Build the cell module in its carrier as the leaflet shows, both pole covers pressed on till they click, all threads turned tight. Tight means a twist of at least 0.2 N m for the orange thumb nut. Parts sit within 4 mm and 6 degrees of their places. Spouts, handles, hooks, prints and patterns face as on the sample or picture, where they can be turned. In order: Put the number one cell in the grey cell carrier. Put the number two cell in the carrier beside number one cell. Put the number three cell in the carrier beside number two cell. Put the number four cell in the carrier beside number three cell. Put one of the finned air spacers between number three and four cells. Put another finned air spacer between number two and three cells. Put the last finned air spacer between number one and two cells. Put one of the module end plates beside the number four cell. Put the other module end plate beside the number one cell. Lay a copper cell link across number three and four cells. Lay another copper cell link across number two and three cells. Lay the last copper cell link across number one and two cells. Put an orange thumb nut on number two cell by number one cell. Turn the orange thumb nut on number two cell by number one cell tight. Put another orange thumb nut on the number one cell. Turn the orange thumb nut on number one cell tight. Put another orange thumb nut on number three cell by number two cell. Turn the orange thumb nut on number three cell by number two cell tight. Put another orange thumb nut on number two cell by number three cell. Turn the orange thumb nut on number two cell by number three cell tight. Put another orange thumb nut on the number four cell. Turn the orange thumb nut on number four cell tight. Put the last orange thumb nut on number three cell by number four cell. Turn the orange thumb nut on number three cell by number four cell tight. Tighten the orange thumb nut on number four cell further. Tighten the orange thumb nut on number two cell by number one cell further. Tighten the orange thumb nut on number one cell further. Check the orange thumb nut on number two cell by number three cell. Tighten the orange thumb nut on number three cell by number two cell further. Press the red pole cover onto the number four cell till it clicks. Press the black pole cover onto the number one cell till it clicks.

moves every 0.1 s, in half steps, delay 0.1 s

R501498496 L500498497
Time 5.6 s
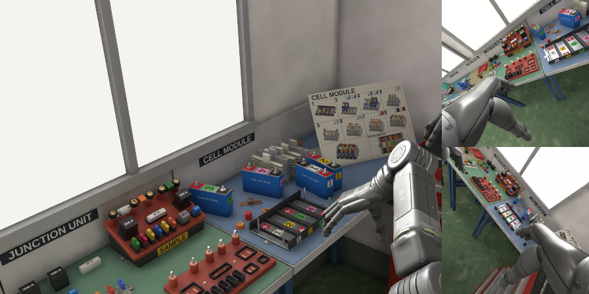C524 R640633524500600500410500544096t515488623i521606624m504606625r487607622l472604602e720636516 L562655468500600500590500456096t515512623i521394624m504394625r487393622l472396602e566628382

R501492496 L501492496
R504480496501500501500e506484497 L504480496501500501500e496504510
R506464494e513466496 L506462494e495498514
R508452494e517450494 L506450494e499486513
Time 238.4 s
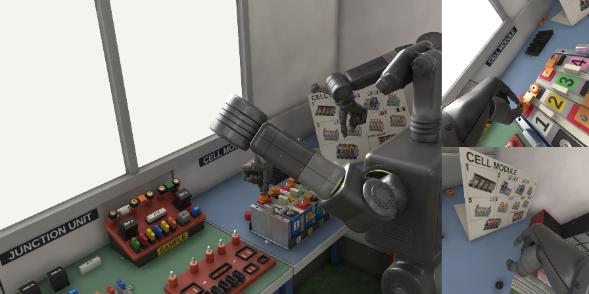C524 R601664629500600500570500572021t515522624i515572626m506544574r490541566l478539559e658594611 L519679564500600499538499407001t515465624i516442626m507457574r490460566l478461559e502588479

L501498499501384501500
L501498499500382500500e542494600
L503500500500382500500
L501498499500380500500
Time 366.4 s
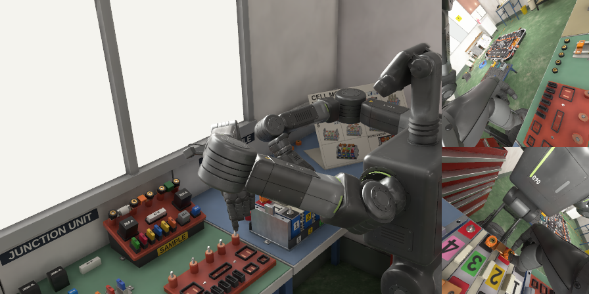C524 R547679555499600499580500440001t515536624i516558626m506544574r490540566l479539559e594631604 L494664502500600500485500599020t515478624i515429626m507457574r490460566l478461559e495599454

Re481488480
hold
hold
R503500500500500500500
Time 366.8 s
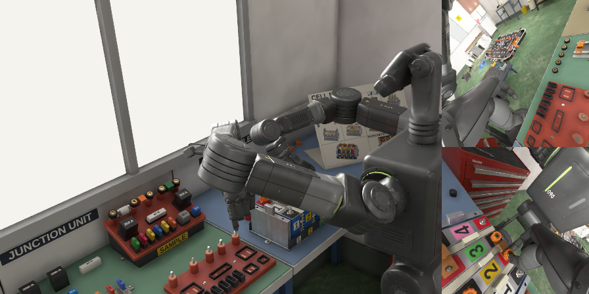C524 R547679555500600500591500459001t515536624i516558626m506544574r490540566l479539559e589628598 L495664502500600500485500599020t515478624i515429626m507457574r490460566l478461559e495599454

hold
hold
R503508500
R504516501501508501500
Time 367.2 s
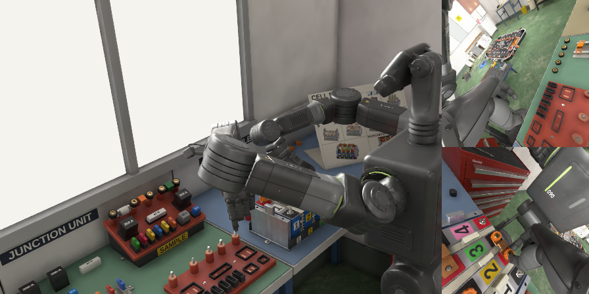C524 R547679555500600500591500460001t515536624i516558626m506544574r490540566l479539559e589628598 L494664501500600500485500599020t515478624i515429626m507457574r490460566l478461559e495599454

R504514501500546500500e522506523
R501512501501588501500i500501500e546506544
R500512503500614500500e568506559
R500510503500622500500t501500500e585498563
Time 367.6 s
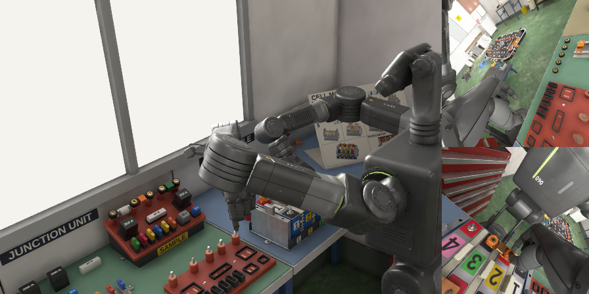C524 R547680555500600501570501428000t514535624i516557625m506544574r490540566l479539559e593629602 L495664501500600500485500599020t515478624i515429626m507457574r490460566l478461559e495599454

R502510504500622500500i499502501e594492560
R500510503501620501500e592482550
R500510503501622501500e594466542
R502512504500618500500i500502501e583446524
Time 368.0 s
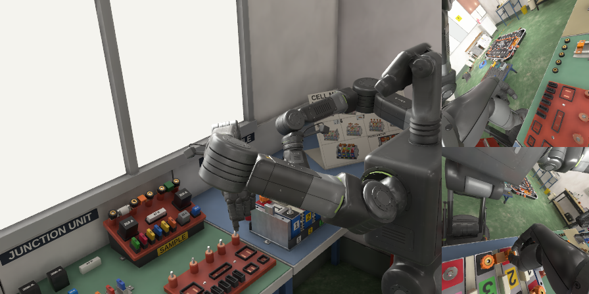C524 R547680555500600501494501400000t515535624i516557625m506544574r490540566l479539559e610627614 L495664501500600500485500599020t515478624i515429626m507457574r490460566l478461559e495599454

R503510506499604501500
R502510504500590500500i500503501e538412488
R502510504500578500500i499503501e518392468
R503502503500552500500
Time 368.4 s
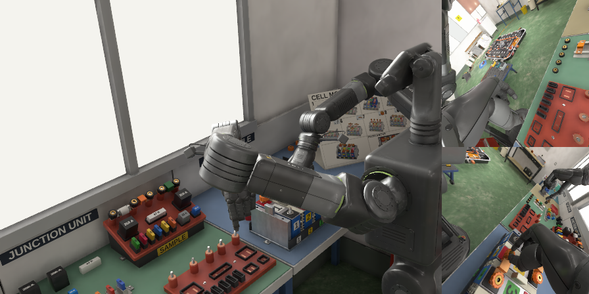C524 R547680555500600500432500427000t515535624i516557625m506544574r490540566l479539559e623613616 L495664501500600500485500599020t515478624i515429626m507457574r490460566l478461559e494599454

R506494503500518500500
R503492503501476499500e501554523
R500494503500442500500i500500499e492620541
R502498504500420500500i500499499
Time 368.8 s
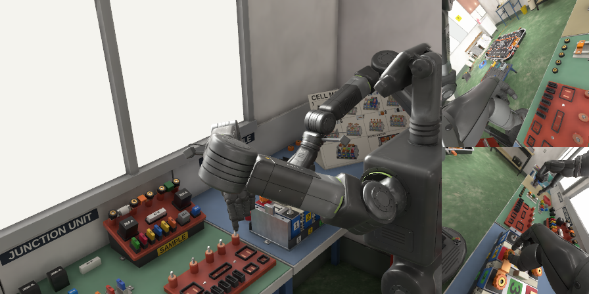C524 R547680555501600500429501429001t515535624i515560626m506544574r490540566l479539559e625606614 L495664501500600500485500599020t515478624i515429626m507457574r490460566l478461559e495599454

R503498503500406500500
R503498497500396500500i500499500
R503500497500392500500
R501498499501390501500e414530461
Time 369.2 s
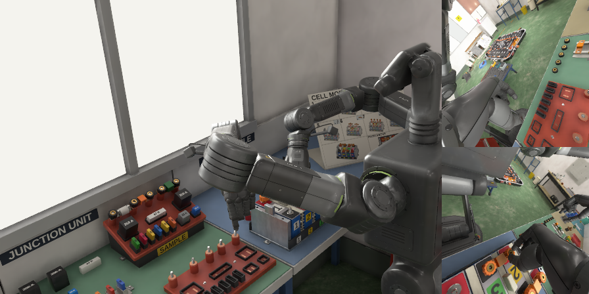C524 R547680555501600500487500401001t515536624i516558625m506544574r490540566l479539559e616627617 L495664502500600500485500599020t515478624i515429626m507457574r490460566l478461559e495599454

R503498500501392501500
R503498500500408500500e428504454
R504500501500446500500
R504498501
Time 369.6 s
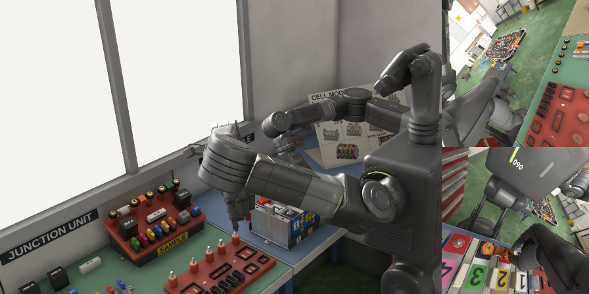C524 R547679555500600499552500415000t515536624i516558625m506544574r490540566l479539559e601632608 L494664501500600500485500599020t515478624i515429626m507457574r490460566l478461559e495599454

hold
hold
hold
hold
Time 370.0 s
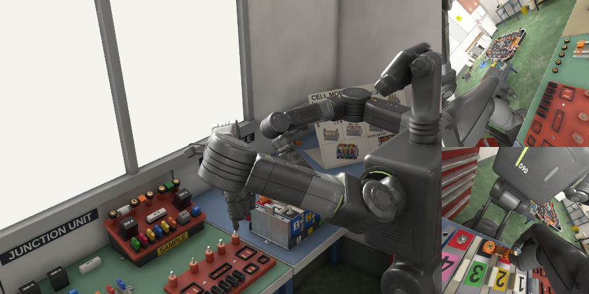C524 R547679555500600500555500416000t515536624i516558625m506544574r490540566l479539559e599632607 L495664502500600500485500599020t515478624i515429626m507457574r490460566l478461559e495599454

R501508499
R503516500500506500500
R503516500500544500500
R503508503501588499500e565496542
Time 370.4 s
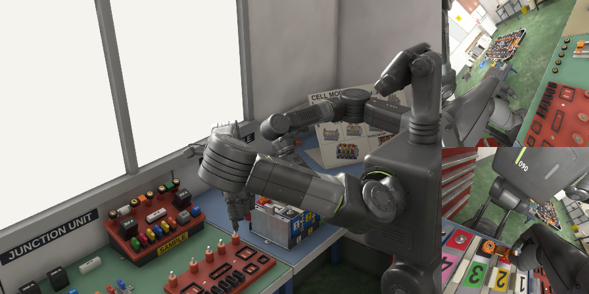C524 R547681555500600500552500414001t515535624i516558625m506544574r490540566l479539559e599632607 L495664501500600500485500599020t515478624i515429626m507457574r490460566l478461559e495599454

R502508504500616500500e589482551
R503508506500622500500i500501500e596470546
R503508506500616500500e584462532
R503508503500610500500e569434516 Le500502500
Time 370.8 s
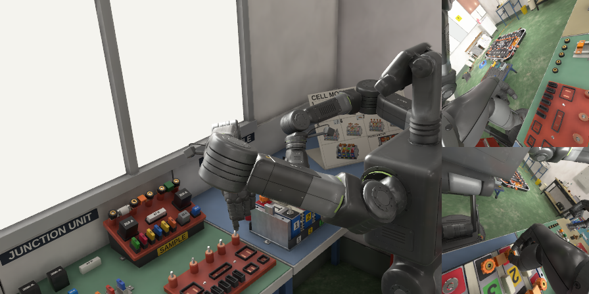C524 R547681555500600500478500402001t515536624i516559625m506544574r490540566l479539559e614629616 L495664501500600500485500599020t515478624i515429626m507457574r490460566l478461559e495599454

R503508503500594500500e548418500
R503508503500580500500e529416489
R503508503500568500500e510420477
R504508504500564500500e503420470
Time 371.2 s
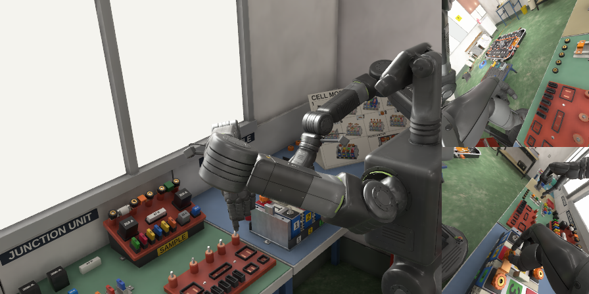C524 R547681554500600500426500433001t515535624i516558625m506544574r490540566l479539559e624614617 L495664501500600500485500599020t515478624i515429626m507457574r490460566l478461559e495599454

R504508504501564499500i499500501e497448479
R504508504501564499500e493496496
R503508506501564499500t501500501e486536512
R503510508500570500500e477560517
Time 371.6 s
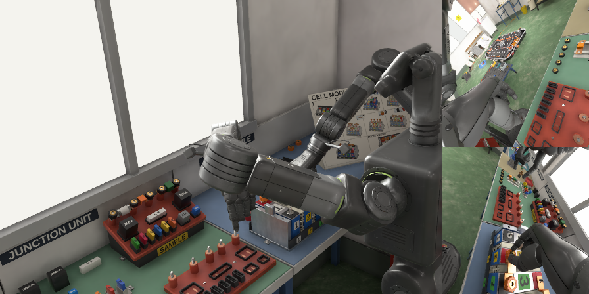C524 R547681554500600500405500469001t515535624i516558626m506544574r490540566l479539559e624604613 L495664501500600500485500599020t515478624i515429626m507457574r490460566l478461559e495599454

R503510508500588500500e452546500
R503510508500606497500t501500500i499500500e424518474
R502510507500616497500e403492450
R505508507501622499500e393484433
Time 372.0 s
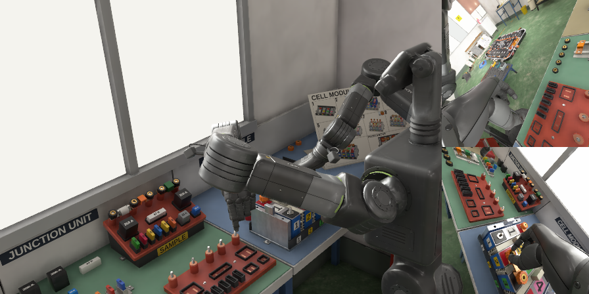C524 R547681554500600499405500530001t514535625i516558626m506544574r490540566l479539559e616612613 L495664501500600500485500599020t515478624i515429626m507457574r490460566l478461559e495599454

R507508504501622499500t502500500e394494426
R507508504501624496500e402492420
R507508501500622497500i499501500e415500424
R507508501500622497500e428532443
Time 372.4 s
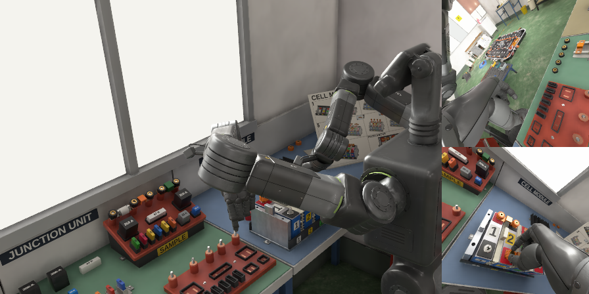C524 R546681555499600499457501590001t515535625i516558626m506544574r490540566l479539559e597609600 L494664501500600500485500599020t515478624i515429626m507457574r490460566l478461559e495599454

R508508500500622497500t502500499e438554458
R508508500500616497500e453552468
R508508497500576497500
R508508497i499501500
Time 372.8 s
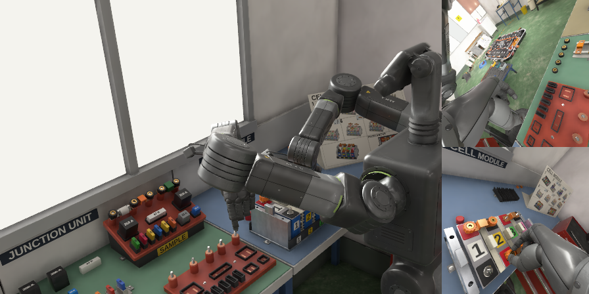C524 R547681556498600500534500594001t515534624i516557625m506544574r490540566l479539559e586615591 L494664502500600500485500599020t515478624i515429626m507457574r490460566l478461559e495598454

Rt501501500
Ri499502500
Rt500502500
R506498497t499502500
